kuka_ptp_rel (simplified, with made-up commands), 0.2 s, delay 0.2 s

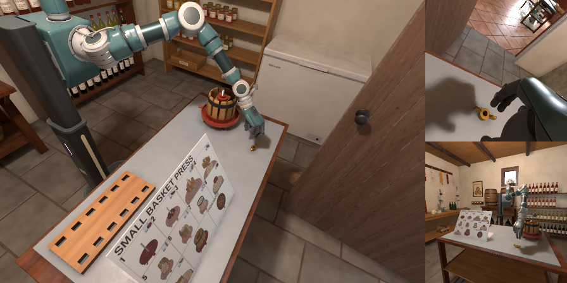R joints 113 36 129 78 17 14 -137, 312 -731 899, 0 1 -100, -23 -97 -1, 46, tips 15 16 125, 23 77 126, 6 77 126, -10 40 66, -22 39 60. Torso joints 716. Base. Camera -419 -841 1549, 64 27 -72, 46 -88 8

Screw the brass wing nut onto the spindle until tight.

PTP_REL {A1 -2.41, A2 0.90, A3 0.56, A4 -2.57, A5 0.58, A6 1.56, A7 1.94}
GRIP(45.7)
